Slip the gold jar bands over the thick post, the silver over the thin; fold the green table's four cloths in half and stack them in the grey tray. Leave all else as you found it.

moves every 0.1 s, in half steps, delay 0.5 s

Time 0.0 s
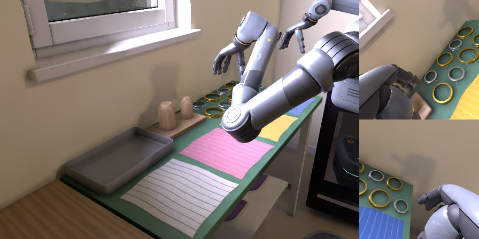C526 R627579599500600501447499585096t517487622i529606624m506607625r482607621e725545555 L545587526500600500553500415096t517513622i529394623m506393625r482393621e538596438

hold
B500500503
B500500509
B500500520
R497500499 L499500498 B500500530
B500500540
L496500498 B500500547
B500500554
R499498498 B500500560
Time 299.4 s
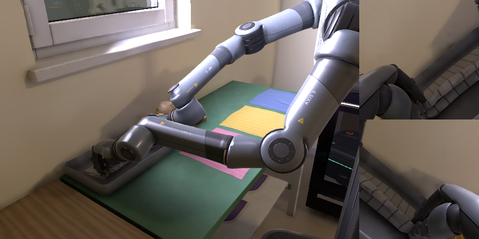C526 R467632479472594519422466553000t516544624i524555625m506556625r487547621e556550510 L438632441474594522572534439000t516454621i524442624m506446625r487450621e550588387

R502500499
hold
hold
hold
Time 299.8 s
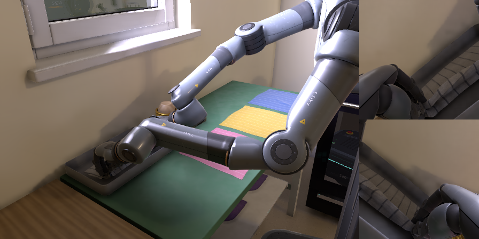C526 R469633478473595518422468553000t516544624i524555625m506556625r487547621e556551510 L440634439476595521572532439000t516454621i524442624m506446625r487450621e551588386

Rt506531483i499482491m500489494r500504501 Lt505476486i499516493m500509495r500497500
Rt503507495i500497497m500500498r499508500 Lt502497497i500503498m500497498r499489500
Rt501486499i501510499m500510499r498518501 Lt500516502i501492501m500488500r498483501
Rt501481500i501513500m500511500r499514500 Lt500521502i501489501m500486500r499488500
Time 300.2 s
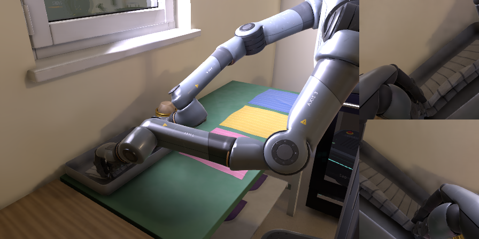C526 R469634477475595518421469554000t516544624i524555625m506556625r487547621e556551510 L440634439476595520572531438000t516454621i524442624m506446625r487450621e552588386

Rt501479500i501514500m500511500 Lt500522502i501488501m500488500r499491500
Rt500489500i501506500m500505500r499506500 Lt500511501i500495500m500495500
Rt500497500i500501500m500501500 Lt500503500m500499500
Rt500501501 Lt500499500i500501500
Lm500501500
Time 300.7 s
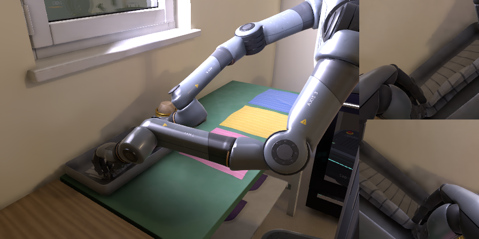C526 R469634477475595518421469554004t517539622i525559624m506561624r486559621e556551510 L440634439476595520572531438005t517461622i525439624m506439624r486437622e552588386

L500498500
R500498500 L500496500
R500496500
Re502504508 L500496500
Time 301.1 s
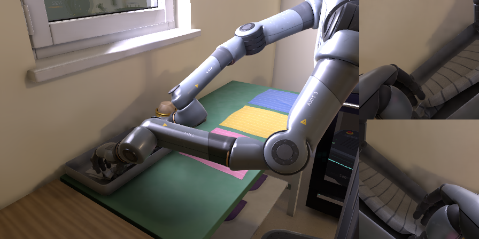C526 R469634477475595518421469554028t517524623i526569624m506569625r486568621e556551510 L440634439476595520572531438028t517476623i526431624m506431624r486432621e552588386

R501496502 L500496500
R503494501 L500494500
R502490499 L502492499
R503488498 L503488498
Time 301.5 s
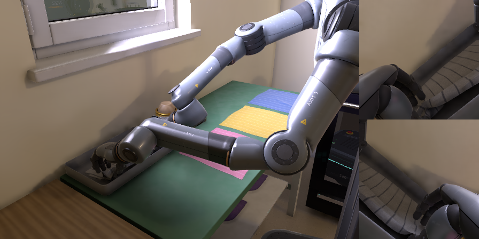C526 R469633477475595518421469554026t517525624i525568624m506568625r486568621e556551510 L440634439476595520572531438026t517475623i525432625m506432624r486432621e552588386

R503484498 L505484497
R505478497 L505476497
R507470496e491468508 L506470494
R508464493e488456503 L508464493
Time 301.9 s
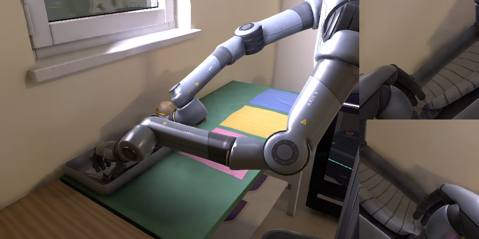C526 R469632477475595518421469554026t517525624i525568624m506568625r486568621e556551512 L440633439476595520572531438026t517475623i525432625m506432624r486432621e552588385

R508462493e489456502 L509462492
R509464495500500500500e492464507 L509464492
R507468496 L506466494
R505474497 L505474497
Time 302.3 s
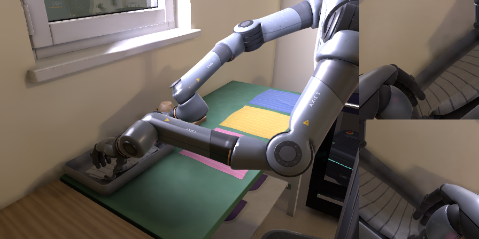C526 R470628476475595517421469554026t517525624i525568624m506568625r486568621e556549514 L441629438476595520572531438026t517475623i525432625m506432624r486432621e552588384

R505482497 L505484497
R503490498 L503492498
hold
hold
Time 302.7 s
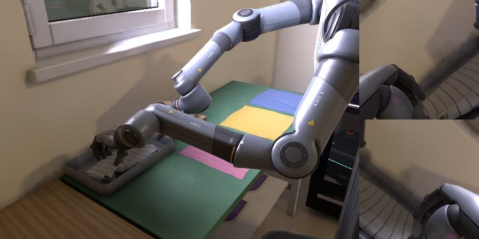C526 R472620475474595518422469553026t517525624i525568624m506568625r486568621e553540515 L443621436476595520572531438026t517475623i525432625m506432624r486432621e554587381

R513500502499500498500t500499500i500501500m500501500r500502500 L513498502499500498500t500502500i500498500m500497500r500497500
R530498503497500495500t500493500i501507500m500507500r499507500 L529498501498498497500t500508500i501492500m500492500r499492500e520512498
R546496503496500493500t500487500i501512500m500513500r499512500 L545496501496498493500t500513500i501487500m500486500r499488500e529514494
R560496503496502493500t500488500i501512500m500512500r499512500 L559496502493500492500m500489500r499489500
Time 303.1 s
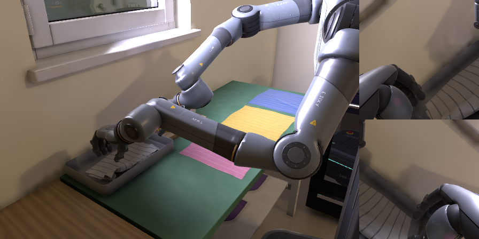C526 R473617474474595517421469553026t517525624i525568624m506568625r486568621e553537516 L444617436476595520572531438026t517475623i525432625m506432624r486432621e554587379

R573496505495502491500 L569494503492500491500
R583498506493500488500 L578496505491498489500
R584500512493500488500 L579500511492500491500
R584502520493502488500 L579502518492500491500
